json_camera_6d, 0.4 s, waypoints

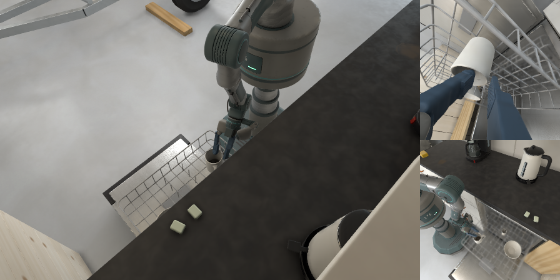R 61 68 1296, -25 91 33, 90 34 -26, 31. Camera 1738, -6 -55 -83
{"arm": {"position": [0.061, 0.068, 1.296], "rotation": [0.348, -0.232, 0.908, 0.904, 0.338, -0.260], "gripper": 0.031}}

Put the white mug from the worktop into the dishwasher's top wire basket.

{"arm": {"position": [0.072, 0.001, 1.247], "rotation": [0.338, -0.233, 0.912, 0.905, 0.347, -0.247], "gripper": 0.072}}
